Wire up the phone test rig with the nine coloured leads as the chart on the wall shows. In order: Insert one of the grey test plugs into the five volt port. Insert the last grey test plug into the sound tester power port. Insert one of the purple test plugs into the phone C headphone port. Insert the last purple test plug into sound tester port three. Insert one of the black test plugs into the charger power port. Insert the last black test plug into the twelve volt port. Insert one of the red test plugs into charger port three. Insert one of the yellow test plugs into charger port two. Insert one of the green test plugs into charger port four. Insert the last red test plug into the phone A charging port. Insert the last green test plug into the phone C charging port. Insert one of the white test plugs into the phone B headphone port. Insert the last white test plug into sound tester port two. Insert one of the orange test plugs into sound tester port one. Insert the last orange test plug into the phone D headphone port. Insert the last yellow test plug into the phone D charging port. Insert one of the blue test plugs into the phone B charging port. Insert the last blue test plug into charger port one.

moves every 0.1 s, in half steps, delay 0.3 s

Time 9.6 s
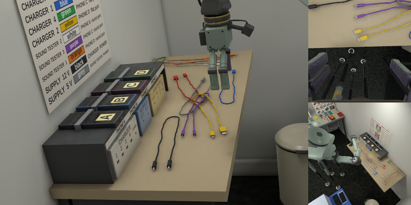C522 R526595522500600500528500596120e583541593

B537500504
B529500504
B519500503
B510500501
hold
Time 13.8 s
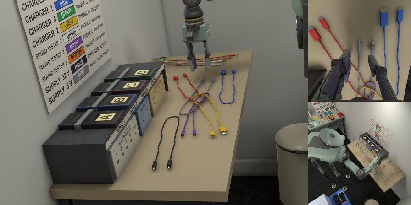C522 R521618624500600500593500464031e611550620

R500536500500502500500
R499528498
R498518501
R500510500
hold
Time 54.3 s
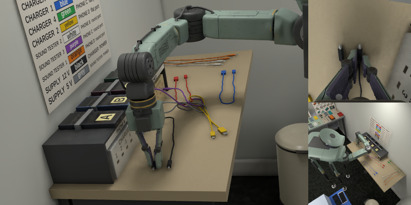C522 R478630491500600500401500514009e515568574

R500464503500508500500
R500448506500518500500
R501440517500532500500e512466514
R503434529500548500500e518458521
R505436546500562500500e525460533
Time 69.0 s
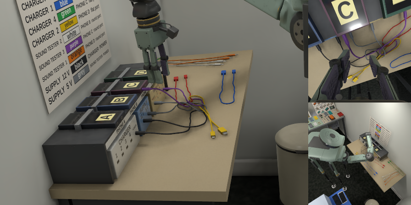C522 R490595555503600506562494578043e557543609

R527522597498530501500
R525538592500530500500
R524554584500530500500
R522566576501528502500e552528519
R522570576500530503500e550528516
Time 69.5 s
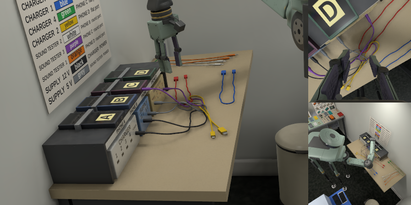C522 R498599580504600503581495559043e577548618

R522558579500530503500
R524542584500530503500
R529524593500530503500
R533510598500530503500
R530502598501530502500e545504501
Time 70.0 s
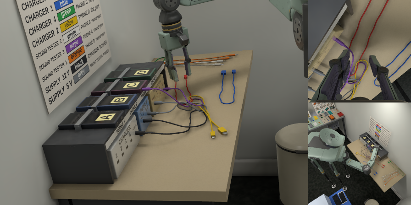C522 R504614601503600501594497535043e590556622

R520500595501528502500e530496498
R498500591501530502500
R475500579501528502500
R453502566501526502500
R444502552501524502500
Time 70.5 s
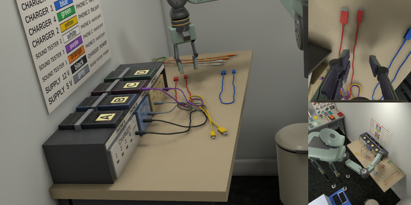C522 R509616628501600500600499506043e599558623

R456502532501516502500
R470502517501510502500e472498498
R485502507e487492497
Re499496498
R499500498501500502500
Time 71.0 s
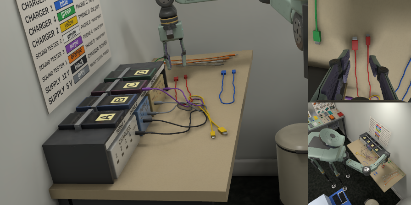C522 R499616638501600499600499491043e588559623

hold
R500500500500500500485
R498506501
R498514501500498500500
R496526501
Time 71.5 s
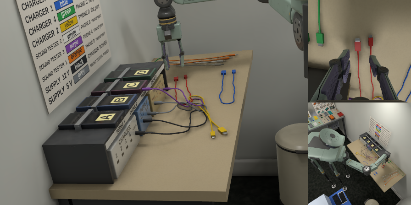C522 R499616638500600500600500490042e588559623

R496536501500496500500
R494544502500496500500
R496544501500496500500
R498534501
R500526500e498508501
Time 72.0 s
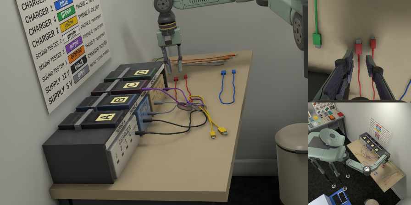C522 R497625639500600500600500493028e587563623

R500518500
R500512500
hold
hold
R498502501500500500473
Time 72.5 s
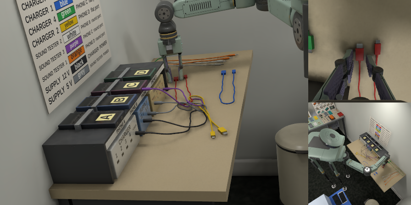C522 R497630638500600500600500494027e586566624

hold
hold
hold
hold
hold
hold
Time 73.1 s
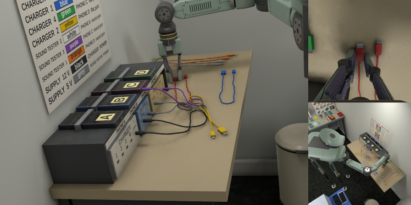C522 R497630639500600500600500494017e586566624

hold
R500498500
R500492500
R502480499
R503462497500498500500
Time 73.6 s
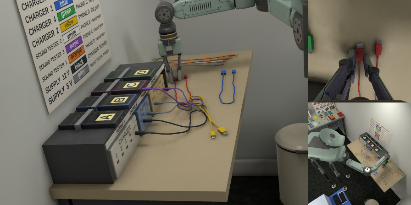C522 R497630639500600500600500494016e586566624

R507448496500494500500
R522446486500490500500e522468498
R539452475500486500500e540466498
R557468460500482500500
R571482448499478498500
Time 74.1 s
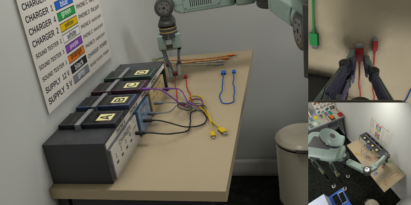C522 R499620637500600500600500498016e589561623

R574496435499476498500
R565500425497476500500e566496494
R542502413497476500500e542490494
R518500406497476497500e509494498
R494502400497476497500e479498502
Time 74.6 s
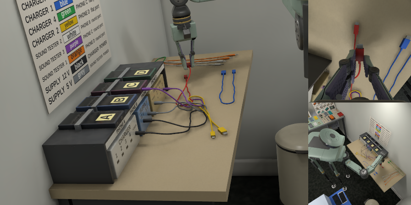C522 R516616623499600501599501517016e607558623

R478498396499476498500e459496504
R472490398500476500500e447492503
R474478404498478501500e446484498
R475460411497478500500
R477446417497476500500
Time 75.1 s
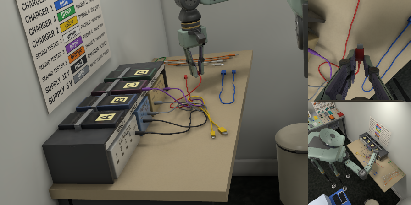C522 R515615597500600501593500538016e601556622

R478436424500476500500
R478434424500478500500
R477444420499478498500
R475460411499478498500e432468479
R473478403500476500500e424472475
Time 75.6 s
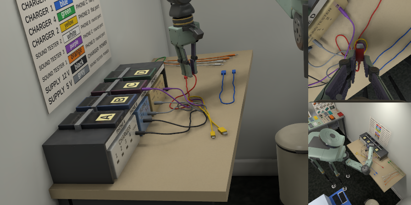C522 R509603578500600501584500554016e587548620

R471490397498476501500e419480472
R471498397498476501500
R472500395498478501500
R472500395498478501500e406510459
R471500397500476500500e400524456
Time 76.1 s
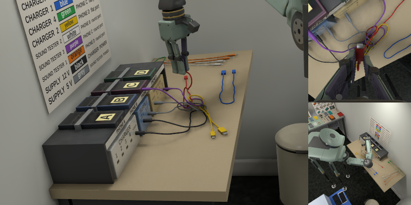C522 R503595553500600500571500571016e567542613

R472502398499476498500
R471506397498476501500
R466514403498478501500
R461526413498478501500
R454544424498478501500
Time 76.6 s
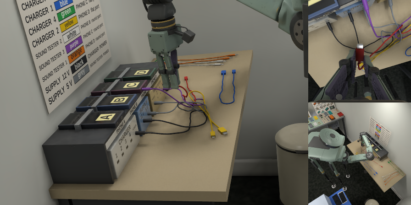C522 R494596523501600500552499585016e542544599

R446558433498476501500e441530442
R442564447498478501500e449534449
R442564460498480501500e458536457
R448560473498486501500
R456554485500490503500
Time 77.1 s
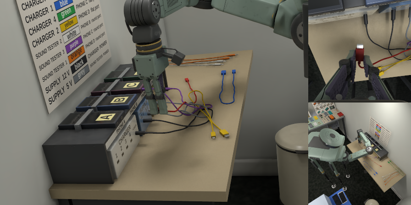C522 R482607504501600500534499594016e525550583

R466544494
R476534502
R485524504498500501500
R491514502
R496506501
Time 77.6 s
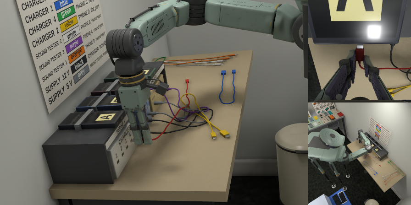C522 R472620500500600500527499596016e519558577

hold
hold
R497502500500496500500
R494502500500494500500
R493502501
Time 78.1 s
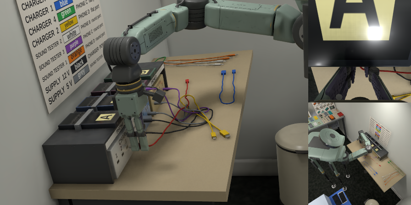C522 R471622501500600500526500597016e519560577

R493500501
R491500502
R491500502
R487500503
R484500506
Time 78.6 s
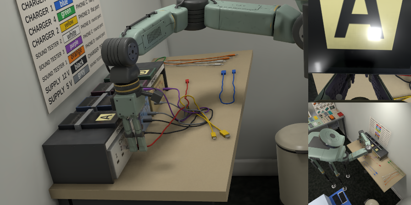C522 R469622501500600500524500597016e518560577

R480500507
R478500508
R481500505
Re500490497
hold
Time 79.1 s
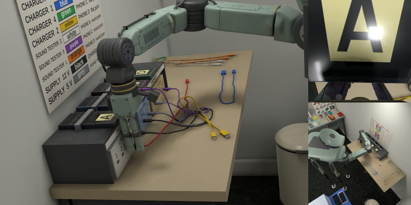C522 R467622501502600499523500597016e518561576

hold
R493500504
R498500501501500504510
R498500501501500504508
hold
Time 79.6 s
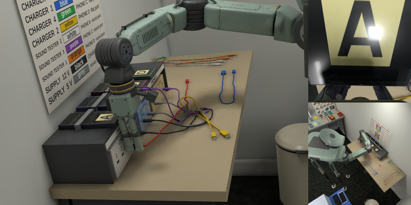C522 R467622501501600500523500597017e518560576

hold
hold
R503494500
R507486499500498500518
R520476502500490500500
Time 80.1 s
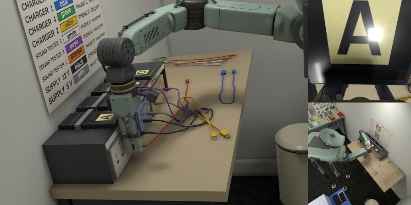C522 R467622501500600500523500597024e518559576

R534472506500478500500
R550464513500458500500
R562458518500442497500e527480535
R569446523500428497500
R572436526502420499500
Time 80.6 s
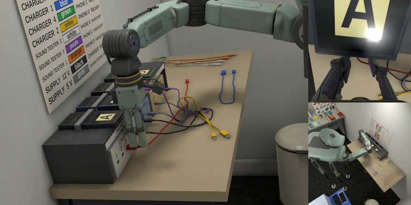C522 R475615503499600500502500600042e521557580

R572432526500418500500
R573434525500416497500e531490537
R576456525500416497500e530498535
R580480527502414499500e538492539
R580516527502416499500e540502542
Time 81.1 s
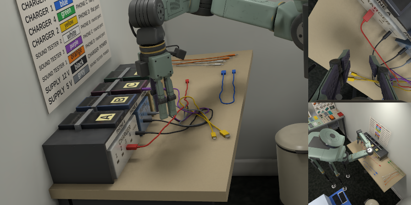C522 R492600509499600499443500582042e529553590

R577542527500416497500e533526540
R576564525500416497500e525558539
R569570523500420497500e522566536
R563566523502424499500e523562530
R555550519502436499500e523548528
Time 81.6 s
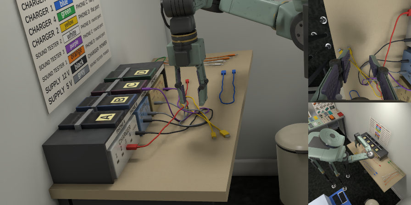C522 R514607516499600500401499512042e538558601

R543530514502452499500
R529516510500470497500
R512506505499486498500
R504502502
hold
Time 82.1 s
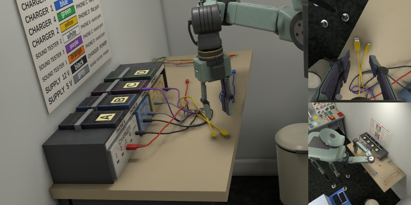C522 R524616520500600500405500470042e543569607

hold
R498504504502500499481
R496508508
R493516514
R490522519
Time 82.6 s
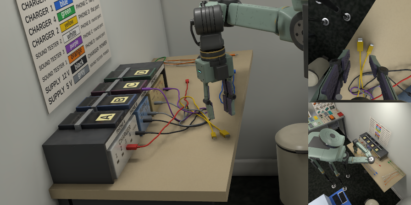C522 R525617521501600500405500467039e544570608

R491528521
R493530519
R495530512
R497526505
R498522501
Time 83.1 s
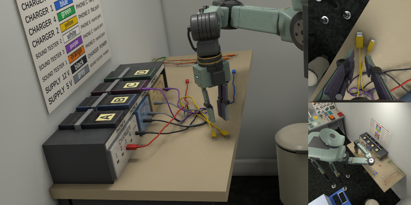C522 R523624525501600500405501468023e548575611

R500518500
R500514500
R502510499
R503504495
R505500488
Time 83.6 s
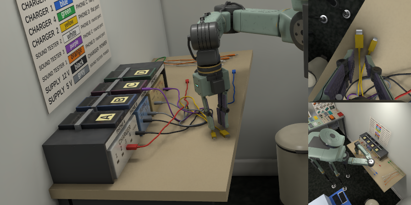C522 R522628526501600500405501468023e549578611

R506500479
R508500472
R510500471e473490481
R511500473
R509500477
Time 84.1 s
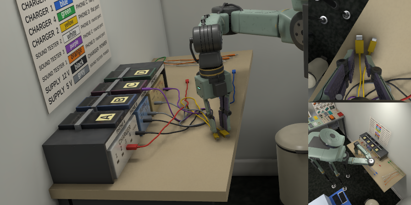C522 R524629522500600500405501468023e545578609

R506502482
R502500490
hold
hold
hold
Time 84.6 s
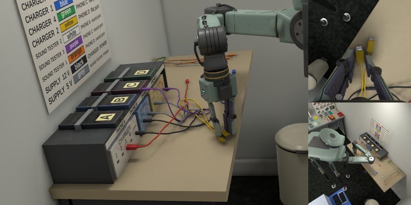C522 R526629516500600500405501468023e540576605

R498500501500492500500
R495500504500486500500
R494500505500484500500
R494502508500486500500
R497502505500490500500
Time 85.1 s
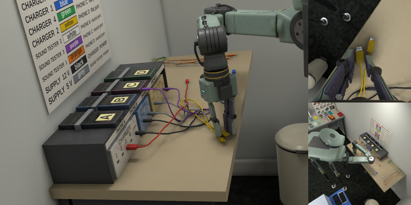C522 R525629517500600500407500463023e540577605

R498502501
hold
R500502500500500500477
hold
hold
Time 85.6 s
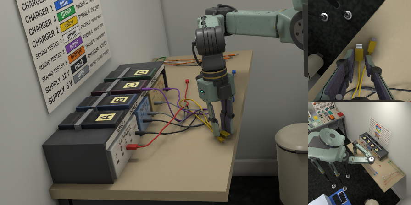C522 R524629517500600500410500456023e541577606

hold
hold
hold
hold
hold
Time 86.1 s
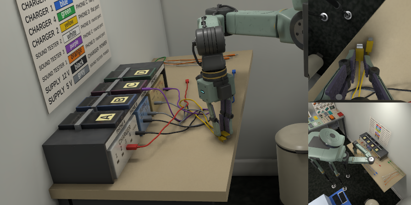C522 R524629518500600500410500456016e541577606

hold
hold
R500492500
R500482500500502500500
R499466498500508500500
R496452498500518500500
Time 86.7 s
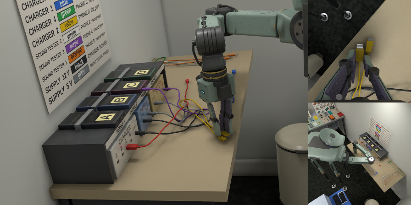C522 R524629518500600500410500456016e541577606

R486450493500534500500
R473456486500550500500e484456484
R459472477500562500500
R447484471500572500500
R439494468500576500500
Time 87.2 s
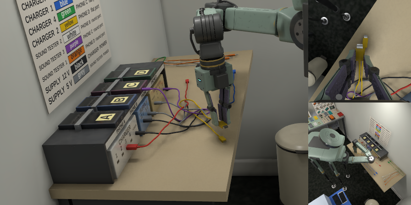C522 R523619517500600500404500473016e539570604

R435498466501576502500
R435500466500576503500e468476462
R434500464500578503500e468476459
R434500464500578503500e468478456
R435500463498576501500e471484459
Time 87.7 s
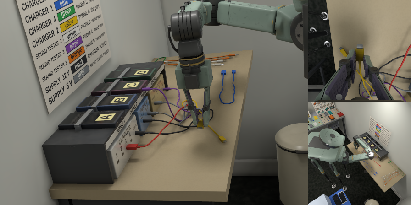C522 R506616508501600500410501544016e530563594

R437496462498578501500e471484456
R440494459500578503500e471484454
R440492459500578503500e472482448
R440492459500578503500e473482447
R439496468498574501500e477486451
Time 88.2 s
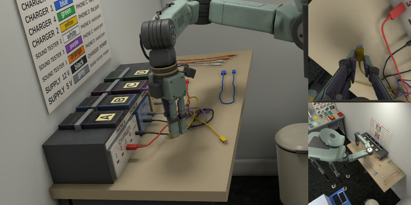C522 R490615498501600500459500591016e522558582

R441500476498564501500
R446510488498550501500
R456520495501532502500
R467528501501518502500
R477528504
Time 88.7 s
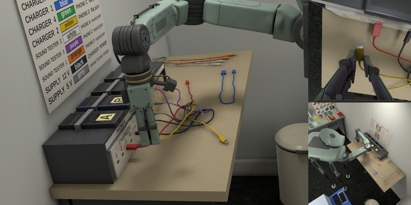C522 R474615491500600500519500598016e516556571

R485522504
R493514504
hold
R498502501
hold
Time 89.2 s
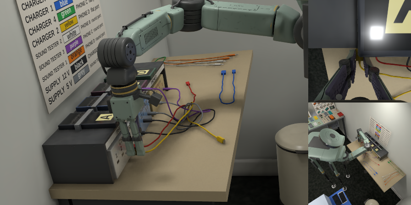C522 R469621491500600500526500596016e514559569

hold
hold
hold
R496502501
R491502502
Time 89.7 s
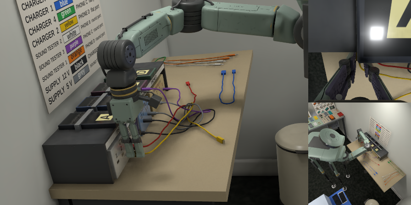C522 R468621491500600500526500596016e514559569

R490500503
R490498503
R491500502
hold
R496500501498500501500
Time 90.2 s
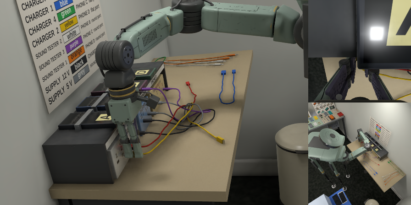C522 R467621492500600500526500596016e514560569

hold
hold
hold
R491502502
R485504504
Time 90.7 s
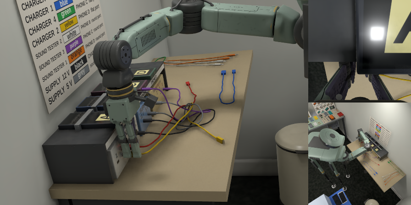C522 R466621492500600500526500597016e514560569

R481504505
R478504505
R481504505e499494496
R487504503
hold
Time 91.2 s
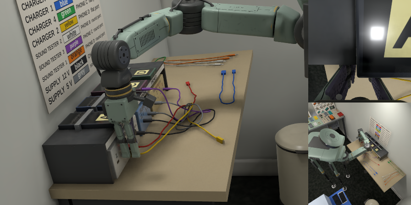C522 R465621492501600500526500597016e514561568

hold
R494502502
R500502500500502503510
R500500500500502503508
hold
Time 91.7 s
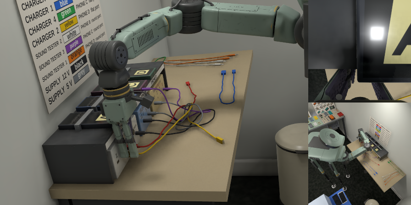C522 R464621493501600500526500597016e514560568

R502500499
R502500499
R502494499
R506486500500498500518
R515478508500496500500
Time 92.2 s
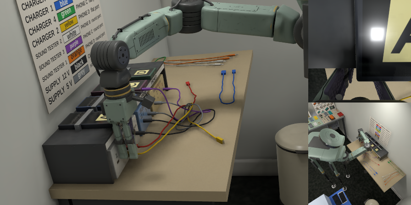C522 R464621492500600500527500596024e514560568

R525474518502494499500
R540470535502490499500
R550464550500484500500e535476557
R551456564500478500500e545474569
R547448568499476498500e547478565
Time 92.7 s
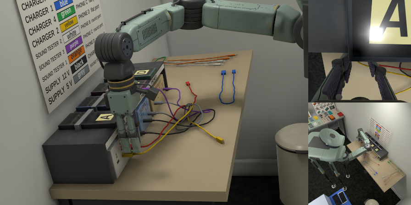C522 R471615497500600500521500598042e517557573

R538438573500476497500e550478563
R529434578502476499500e551474554
R525442583502474499500
R525458589500474497500
R527474597500474497500
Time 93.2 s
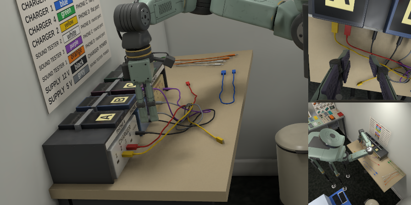C522 R481600516499600500500500600042e530550590

R528488602502476499500
R528496605502476499500e569516560
R528500607502476499500e580498555
R529500606502476499500e587484547
R531500605502476499500e584498544
